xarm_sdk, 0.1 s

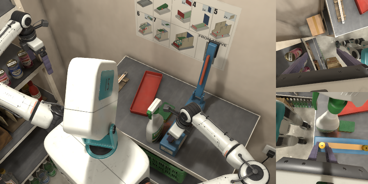R 386 -55 109, -3 25 -97, 100 9 0, 27. L 206 589 272, 0 0 -100, 0 -100 0, 128. Camera -146 -395 1253, 43 43 -79, 67 -74 -4
right.set_servo_cartesian([385.7, -55.3, 108.9, -179.7, -14.6, 94.9])
right.set_gripper_position(178)
left.set_servo_cartesian([206.2, 589.2, 272.2, -180.0, 0.0, 0.0])
left.set_gripper_position(850)

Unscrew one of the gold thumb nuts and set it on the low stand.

right.set_servo_cartesian([387.0, -54.9, 108.9, -180.2, -14.5, 123.5])
right.set_gripper_position(112)
left.set_servo_cartesian([206.2, 589.0, 272.3, -180.0, 0.0, 0.1])
